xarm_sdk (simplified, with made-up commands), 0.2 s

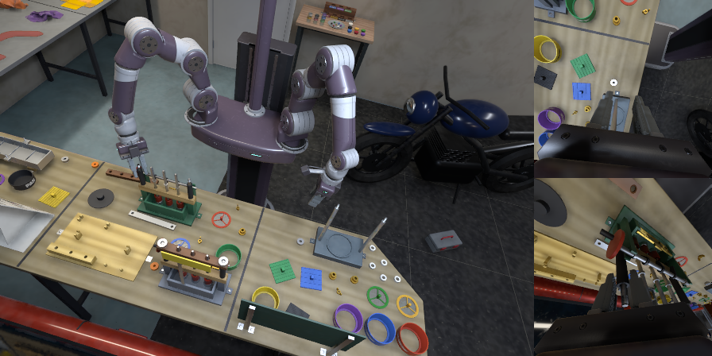R 334 -321 197, 30 29 -91, -71 71 0, 26. L 286 320 273, -1 -17 -99, -100 -1 1, 36. Base. Camera 976 208 1132, -64 -6 -77, -25 96 13
right.set_servo_cartesian([334.1, -321.1, 196.7, -179.7, 24.7, -135.0])
right.set_gripper_position(233)
left.set_servo_cartesian([286.5, 320.3, 273.0, 179.6, -9.6, -89.4])
left.set_gripper_position(324)
base.move(0.0, 0.0, 0.0)

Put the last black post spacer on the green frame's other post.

right.set_servo_cartesian([333.9, -321.4, 196.8, -179.7, 24.7, -135.0])
right.set_gripper_position(266)
left.set_servo_cartesian([286.4, 320.1, 273.1, 179.6, -9.6, -89.4])
base.move(-0.2, -0.2, 0.0)
